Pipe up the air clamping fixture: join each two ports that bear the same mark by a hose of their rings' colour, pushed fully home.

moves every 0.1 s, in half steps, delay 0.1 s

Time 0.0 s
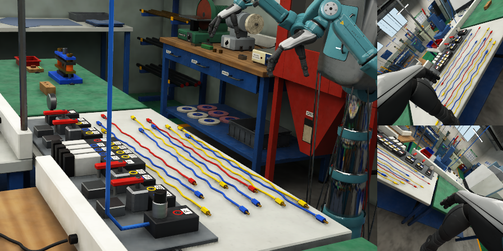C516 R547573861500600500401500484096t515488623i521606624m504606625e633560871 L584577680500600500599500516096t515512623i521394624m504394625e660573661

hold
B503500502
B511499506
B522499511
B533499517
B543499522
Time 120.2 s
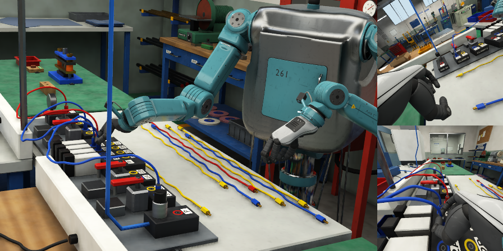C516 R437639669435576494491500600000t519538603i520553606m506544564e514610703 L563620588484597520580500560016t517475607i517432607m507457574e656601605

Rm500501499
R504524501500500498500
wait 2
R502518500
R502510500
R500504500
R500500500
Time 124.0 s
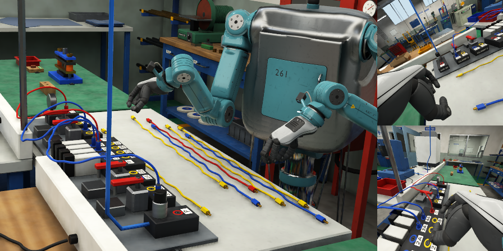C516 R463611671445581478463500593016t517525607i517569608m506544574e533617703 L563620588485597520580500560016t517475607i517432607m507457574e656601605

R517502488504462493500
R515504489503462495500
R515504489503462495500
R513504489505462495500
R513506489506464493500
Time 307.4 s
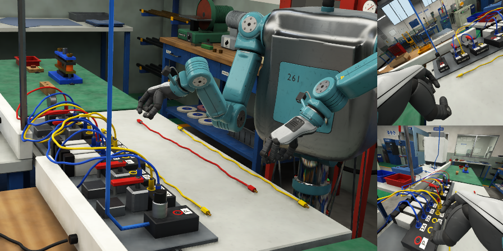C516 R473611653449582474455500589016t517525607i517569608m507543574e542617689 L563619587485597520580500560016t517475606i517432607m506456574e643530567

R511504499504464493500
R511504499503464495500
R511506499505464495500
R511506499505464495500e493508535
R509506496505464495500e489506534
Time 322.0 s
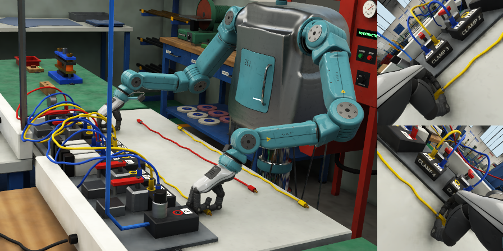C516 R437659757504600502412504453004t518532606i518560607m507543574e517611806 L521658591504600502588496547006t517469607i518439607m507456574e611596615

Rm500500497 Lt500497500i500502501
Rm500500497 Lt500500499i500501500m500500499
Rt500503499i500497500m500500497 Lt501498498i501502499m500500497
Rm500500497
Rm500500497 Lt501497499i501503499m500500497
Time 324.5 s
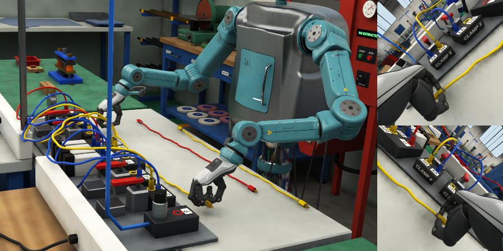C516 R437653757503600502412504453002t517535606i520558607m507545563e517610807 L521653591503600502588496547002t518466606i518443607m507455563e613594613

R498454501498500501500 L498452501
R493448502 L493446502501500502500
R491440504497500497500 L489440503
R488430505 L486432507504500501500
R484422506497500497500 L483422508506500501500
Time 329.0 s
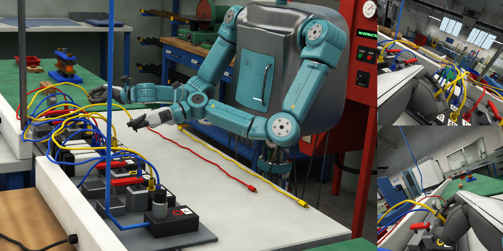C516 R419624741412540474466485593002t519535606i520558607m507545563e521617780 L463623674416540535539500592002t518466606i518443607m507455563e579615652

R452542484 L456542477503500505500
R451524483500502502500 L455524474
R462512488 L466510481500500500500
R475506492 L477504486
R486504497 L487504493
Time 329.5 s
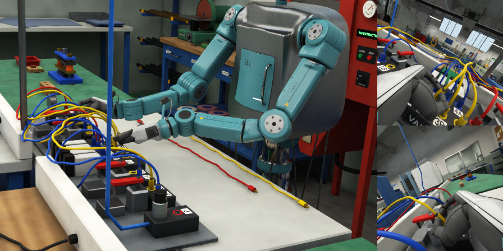C516 R408634737409535479471482594002t519535606i520558607m507545563e513612769 L453634669414536537539500592002t518466606i519443607m507455563e574614656

R492502498
L498500500
hold
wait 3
R501504502504500501500
R503510505508500502500 L500502500
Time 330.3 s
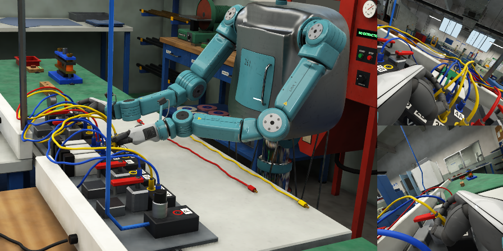C516 R406634736409535479471483594002t519535606i520558607m507545563e511610768 L451634668414536537539500592002t518466606i519443607m507455563e572613656

R502514507510500502500 L502510499
R502516507509500504500 L502520499
R503514505 L502520499
R502514500 L500516498
R502514500 L502514499
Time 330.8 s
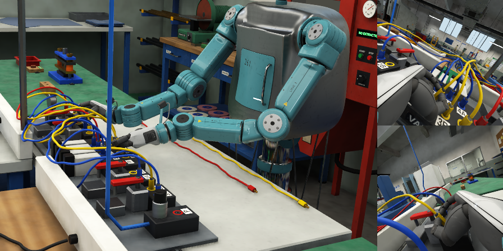C516 R407637738408535481472476593002t519535606i520558607m507545563e511610767 L452637668414536537539500592002t518466606i519443607m507455563e573614657

R502514500 L502512499
L502508499
R501506502500500498500
hold
hold
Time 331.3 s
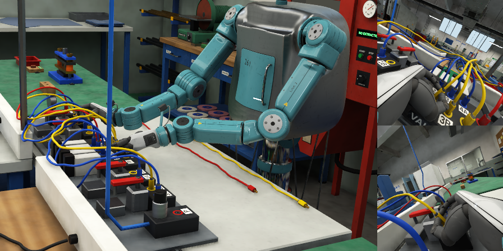C516 R407640738408534481472475593002t520535606i520558607m507545563e511610767 L452639668414536537539500592002t518466606i519443607m507455563e573614658

hold
Rt500508496i500493498 Lt500493497i501508496
R501506502499500498500t500507496i500495498 Lt500494498i501506497
R503504503491500496500t499506497i500496498 L507502498499500498500t500495498i501505497
R507504506482500491500t499505497i500496498 L512502495499500496500t500496498
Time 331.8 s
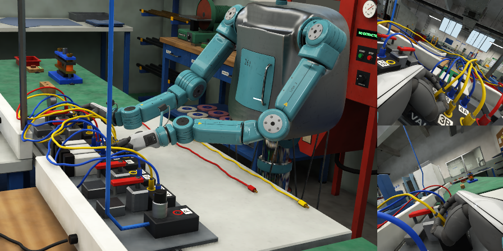C516 R407640738408535481472476593002t520535606i519558608m507545563e511610767 L452639668414536537539500592003t518466607i518443607m507455563e573614658

R511502507476502490500t499504498 L516502494499500496500i501504498
R510502509476502488500i500497499 L516504494499498496500t500496498
R510502509480500489500t499503498 L511504497t500497498i501503498
R508504508485500492500 L507504498499500498500
R507504506491500496500 Lt499497498
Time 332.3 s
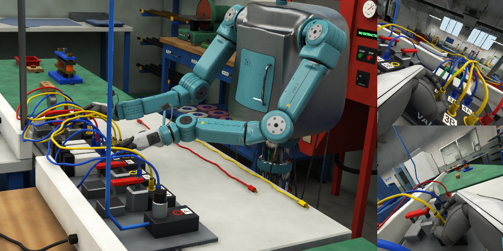C516 R409640739411539474471497596002t520534606i518559608m507545563e514613771 L455639667415538536539500592003t518467607i519442607m507455563e575615656

Li500503499
R502502500
Rm500500501
Rt498503499 L500504500m500500501
hold
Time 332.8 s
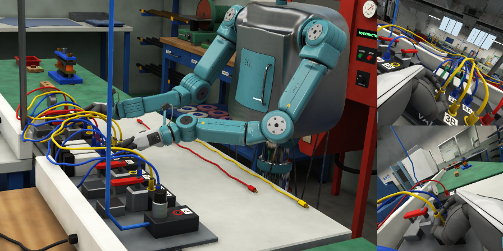C516 R410640740412539473471500596003t520534606i518559608m507545563e515614772 L455639666415539536539500592003t518467607i519442607m507455563e575615656

hold
Rt499505498i501495497m500500501 Lt500496498i501505498
R502504499t500510495i502490494m500500502 L500506500t501490495i502509495m500501501
R502506499t501516491i503485490m500500501 L500508500t501484491i503515491
R503510497t501517490i503484489m500500499 L500512500t501483491m500500499e499498498
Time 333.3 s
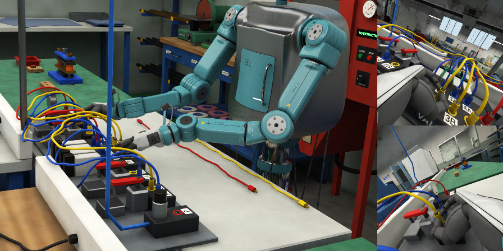C516 R410640740412539473471500596003t519534606i518559608m507545565e516614772 L455639667415539536539500592002t518466606i519443607m507456564e575615656

R503514497t501518490i503483489 L500516500i502516491
R502516499m500500498 L502518500t501483490i503516491
R502518500 L504520501
R502514500 L504516501
hold
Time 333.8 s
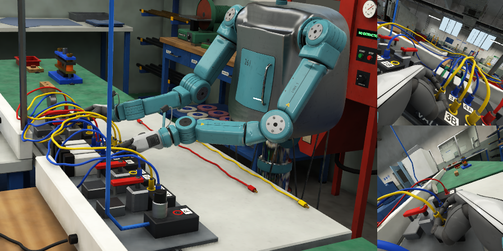C516 R410641739412538473471500596002t519535606i520559608m507545563e515613771 L455641667415539536539501592002t519466606i519443607m507455563e575614656

hold
hold
R502506500t500509495i501491495 L502506500t500491496i501509496
R500498500501502496500t500500499i500499500 L500500500501500496500t500501500i500501500
R500492500503506486500t500499500i500501500 L500494500495500486500i500499500
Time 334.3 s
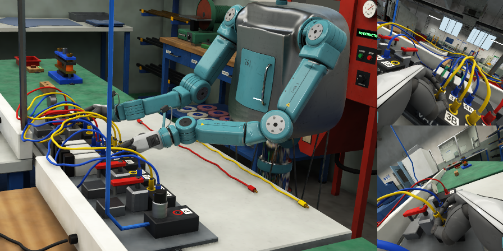C516 R410641739412539473471500596002t519535606i520559608m507545563e515614771 L455641667415539536539501592002t519466606i519443607m507455563e575614656

R498486500506512477500t500498500i500502500 L500490502491498477500t500502500i500498500
R497482497505514470500t500498500i500503500 L498486501488500472500t500502500i500498500
R497484497506514468500t500497500i500503500 L498486501487500470500t500503500i500498499
R496486499506514467500t500497500i500503500 L498486501487500470500t500503500i500497499
R496484499506514467500i499503500m500499504 L499486504487500470500i500496500m500500502
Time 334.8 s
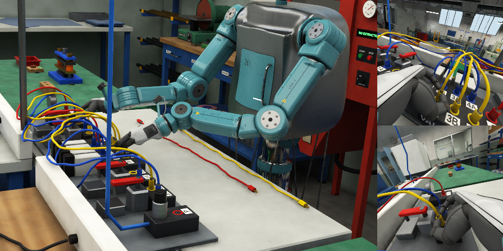C516 R410639739421559484481501598007t519531606i520562608m507545563e512610765 L455639667426559531539500592007t519469607i518439607m507455563e570611652

R497484497506514468500t499499500m500499507 L500486502487500470500t499500500m500501505
R497486497505514470500i499501499m500498507 L500488502489500470500m500502507e464472497
R498492500505508481500i499500499m499500506 L500492500492500482500i499500500m500501507
R498496500502502492500m499500504 Li499500500m500500506
Rm500501503 L500500500
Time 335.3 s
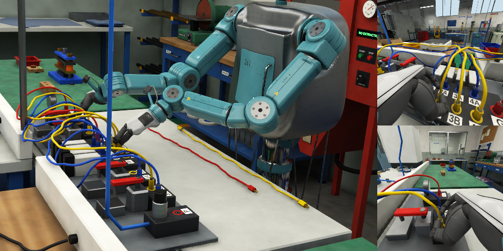C516 R410637739436577495491500600009t518530606i518564608m506543571e504600756 L455637667441577525539500592008t518470607i518436608m507457571e562605652

hold
hold
R498502501t499503500i500498500m500500501 L498500500t500497500i500503500
R497502503t499505500i500495500 L498500501t500495500i501505500
L498500501
Ri500495500 L498502500i501505500
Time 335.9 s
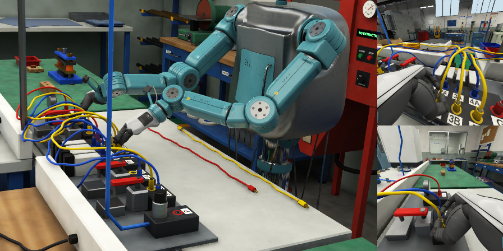C516 R409637739436577494491500600007t518531606i518563608m506543574e504600756 L455637667441576525539500592007t518469606i518437608m507457574e562605652

R500500502i500495500 Li500505500
Rt500501500i500495500 Lt500499500i500505500
Rt501502500i501495500 Lt500498500i501505500
Rt501503500i501495500 Lt500497500i500500499
R502502500i501495500 Lt500496500i500499500
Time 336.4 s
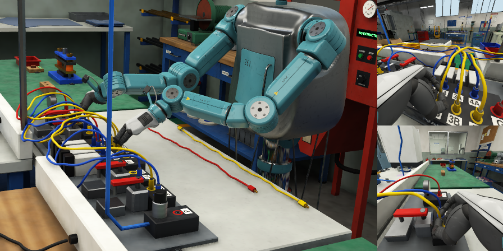C516 R409636740436576494491500600000t517535606i519556608m506543574e504600756 L455637667440576525539500592000t518465607i519444608m507457574e562605652

R504502501t500504500i500500499 L502502499t500497497i500505497
R504506499t501505497i501494496 L503504497t501491494i502512494m500500497
R506510500t502515490i503485489m500500497 L505508497t501489493i503514492
R504516501t503523483i505477482 L502514499t501486492i503515491m500500497
R502522500t504525482i506476480m500500497 L502522500500500498500t502483490i504517489m500500497
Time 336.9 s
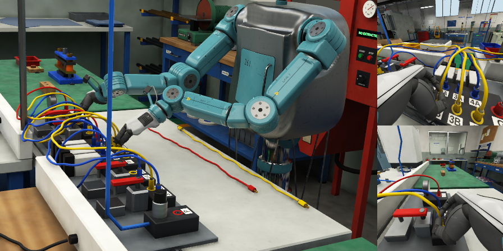C516 R410636740436576494491500600000t518536607i519555608m506543574e504601756 L455637666440576525539500592000t518464606i519445608m507457572e562605652

R502526500i505477482m500500497 L502528499t502481488i504519487m500500497
R502532499t503524484m500500497 L502532499t502479486i504520485m500500497
R502534499m500500497 L503534497t503477485i505522484m500500497
R502536499t503523485i505477484m500500497 L503534497t503477485m500500497
R502536499m500500497 L503534497m500500497
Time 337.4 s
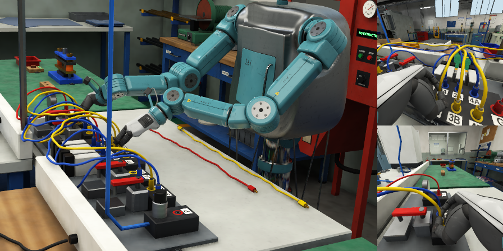C516 R410638740434575494491500600000t519538604i520553606m507544569e504600756 L455638667440575525540501592000t519462604i520446606m507456567e562605653

Rm500500497 L503532497m500500497
R504528501m500500497 L505528495m500499498
hold
Rm500501498 Lm500499499
hold
Rm500501499
R504524501 L505524497
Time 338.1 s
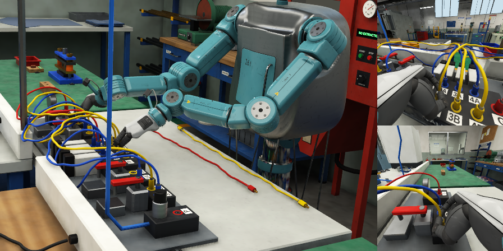C516 R409639740435575494491500600000t519538604i519553606m507544563e504600755 L455639667440576526540501592000t519462603i519446605m507455563e562605653

R502516500 L503516497
R502508500 L500508498
R500502500 L500502500
R500500500i505477483 L500498500
Rt503524484
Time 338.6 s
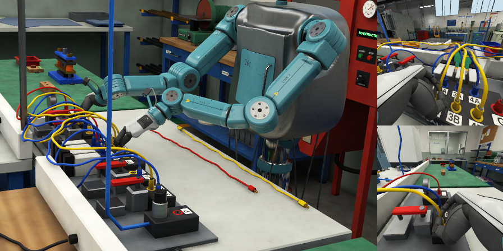C516 R409638740436576494491500600000t518538605i519553607m507545563e504600756 L455639667441576525539500592000t518462604i519446606m507455563e562605653

Li505523484
Rt503521486i505479485 Lt502480487i504520486
Rt502519488i504481487m500500501 Lt502484491i504517490m500499498
Rt502517490i504483489 Lt501487493i503514492
Rm500500502 Lt501490495i502512494
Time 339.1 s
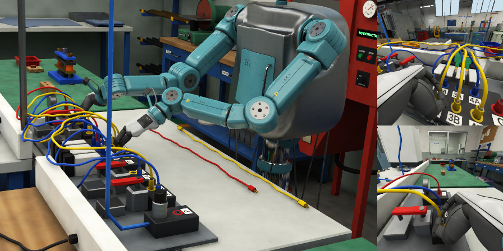C516 R409638740436576494491500600000t518538605i519553607m507545563e504600756 L455638667441576525539500592000t518462605i519446607m507455562e562605653

Rt502516490 Lt501488494i503513493m500500501
Rt501510495i502490494m500499503 Lt500493497i501507496m500501503
Rt500498499i500504499m500499505 Lt499503500i499495499m500502508
Rt499491500i498514500m500499508 Lt499509500i498487500m499502511
Rt499488503i498516501m500499507 Lt499512502i498485501
Rt499488503i498513501m500500505 Lt499510502
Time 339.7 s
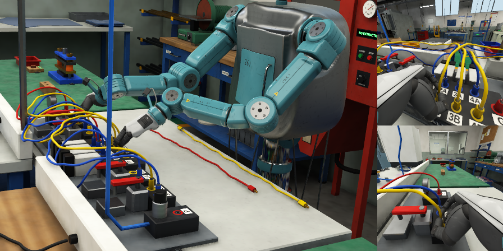C516 R410639740436577494491500600005t518532605i518561607m507543571e504600756 L455639667441577525539500592006t517468605i518438607m506457570e562605653

Rt499495501i499504501 Lt500505500i500496500m500500502
Rt500499499 Lt500501500
Ri500499500 L498500500i500501500m500500501
hold
R500498500 L500500498
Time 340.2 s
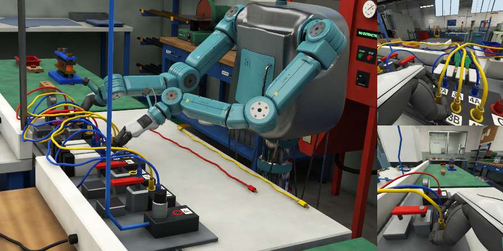C516 R409639740436577494491500600016t517525606i517569608m507543574e504600756 L454639667441577525539500592016t517475607i517431608m506457574e562605653

R510490501 L512492495
R522482503 L521482491
R532472506e518524519 L528470488e518502471
R535464507 L531462485
R539454508 L534452482
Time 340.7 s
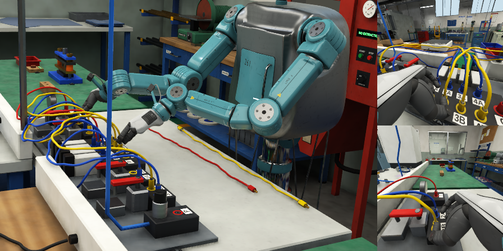C516 R414634741436576494491500600016t517525606i517569608m507543574e507604758 L459634665441577525539500592016t517475607i517431608m506457574e564606650

R546444507 L538444479
R548432508 L543432478
R547428510500498498500 L545428476e519488459
R547436520501488494500 L554436474499504496500
R544452532502478492500 L564450475496510491500
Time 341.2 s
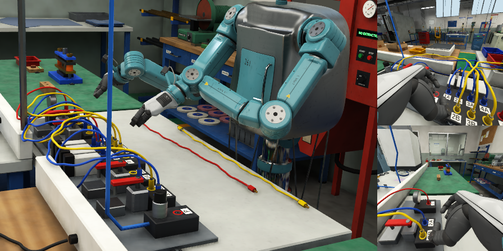C516 R425619743436577494490500600016t517525606i517569608m507543574e512609762 L469619660441576525539500592016t517475607i517431608m506457574e570605640

R538470538503470488500e512524557 L567470478495512488500
R531482539503466488500e509520562 L565484479495512488500
R525492539503464488500 L561492480495514488500
R523496539505464487500 L560494482495514488500
R523498539505466487500 L558498484495512488500
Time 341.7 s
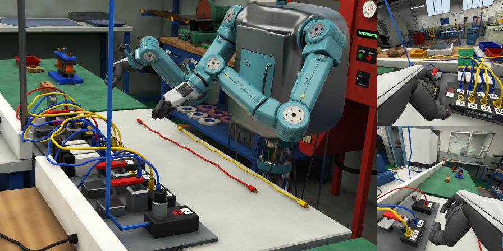C516 R435612752449583478461500592016t517525606i517568608m507543574e516614775 L487611653451583527549500587016t517475607i517431608m506457574e580603629

R521500538507466489500 L558500484493512488500
R521502538507464489500 L556502483493512488500
R519502538507464489500 L556502483493514488500e542480465
R519502538509466490500 L554502483493514488500e544478466
R519504538509466490500 L554504483492512490500e545478470
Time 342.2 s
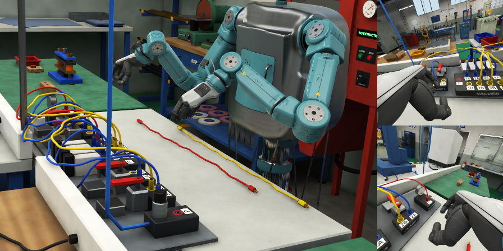C516 R442612762466589470434500575016t517525606i517569608m507543574e519616790 L503612649464589527559500581016t517475607i517431608m506457574e591599620

R519506538508464492500 L551506484492512490500
R519508538510464492500 L550506484492512490500
R520508536510464492500 L548508481492514490500
R518510535510466492500e520486561 L547510479492514490500
R518512535512466495500 L545512478492512490500
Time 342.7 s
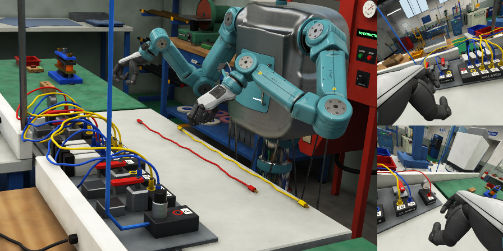C516 R447614771481593470415500553016t517525606i517568608m507543574e524615805 L515613645473593524567500574016t517475607i517431608m506457574e603593613

R517514537512464495500 L542514480492512490500
R517516537511464497500 L541518477490512491500
R518520535511466497500 L541520477490512491500
R518522534513466497500 L543524478490514491500
R516526535513464497500 L545526478492514492500
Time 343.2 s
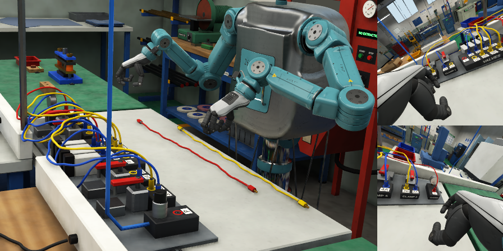C516 R453618781495597477402500520016t517525606i517568608m507543574e531611820 L528618638485597518576500565016t517475607i517431608m506457574e615586609

R516532535513464499500 L547532479492512492500
R516536535512466501500 L548536481490512491500
R516546533512466501500 L553544485490512491500
R514554533514464501500 L561552488489514493500
R514560533514464501500 L566560490489514493500
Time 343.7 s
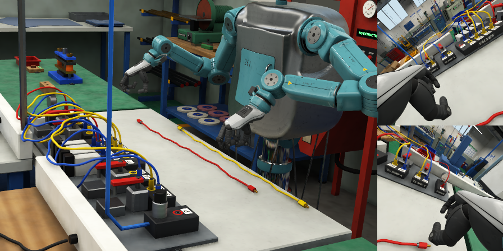C516 R457628790501599488401500488016t517525606i517569608m507543574e541606829 L542628633494599511583499556016t517475607i517431608m506457574e628575606

R513562532512466503500 L568564492489512493500
R511560530510468502500 L562562491489510493500
R512554528510472502500 L552554490491510494500
R509542521507478504500 L537540493493508496500
R505528514505486503500 L522526493497506497500
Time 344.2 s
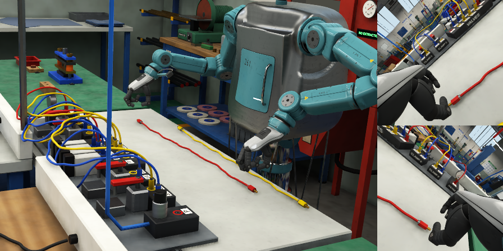C516 R461643799501600498408500460016t517525606i517569608m507543574e548602835 L557643630500600502588499547016t517475607i517431608m506457574e637565606

R502514507504492501500 L510514494
hold
R500502500 L500502500498500500500
hold
hold
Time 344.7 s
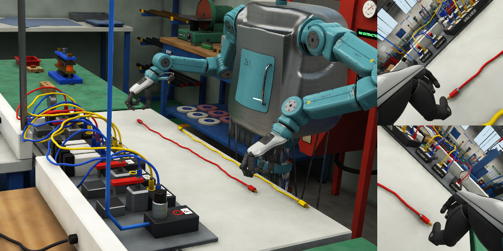C516 R461646800500600500411500455016t517525606i517569608m507543574e549601836 L559646630501600500589499545016t517475607i517431608m506457574e638565606

hold
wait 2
Le507506504
Le514514510
Le517518513
Le521522516
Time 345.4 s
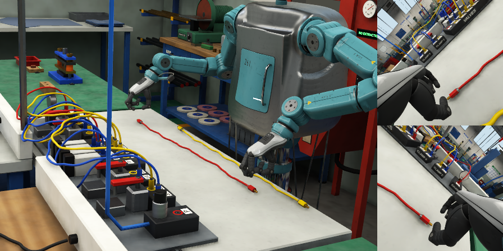C516 R461646800500600500411500455016t517525606i517569608m507543574e549602836 L559646630501600500589499545016t517475607i517431608m506457574e639566607

Le526528521
L500500502e529534526
Le531540533
Le533548541
Le535554550
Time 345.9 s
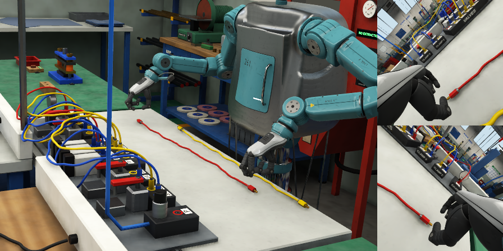C516 R461646800500600500411500455016t517525606i517569608m507543574e549602836 L559646630501600500589499545016t517475607i517431608m506457574e645574613

Le533558556
Le528562563
Le522562567
Le513546553
hold
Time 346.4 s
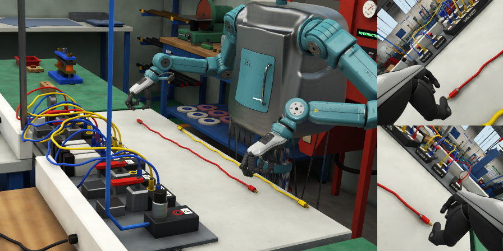C516 R461646800500600500411500455016t517525606i517569608m507543574e549602836 L559646630501600500589499545016t517475607i517431608m506457574e653589628

hold
hold
R510522484501498496500i500499500 L489524512502500499500t500499499i500501499
R518544471504496493500t500503499i501496498m500500499 L482548522503502495500t500497499i500503499m500500499
R515550475504496493500t500501500i500499500m499500500 L483552518503502495500t500499500i500501500m500499500
